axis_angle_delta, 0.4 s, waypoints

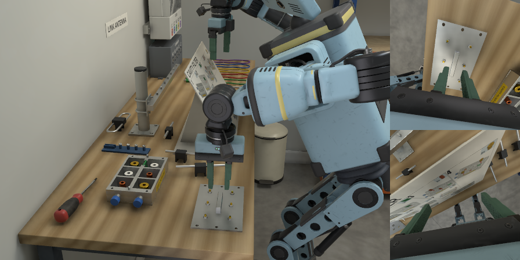R 379 52 1134, 0 0 -100, 0 -100 0, 110. L 166 570 948, 1 -1 -100, 95 32 1, 28. Base. Camera -149 1353 1468, 40 -82 -41, -90 -43 -1

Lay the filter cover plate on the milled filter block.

right position: 0.0 0.0 0.0
left position: -0.2 -0.1 -4.5; rotation: 0.00 0.15 -0.99 0.5
base: 0.0 0.0 0.0
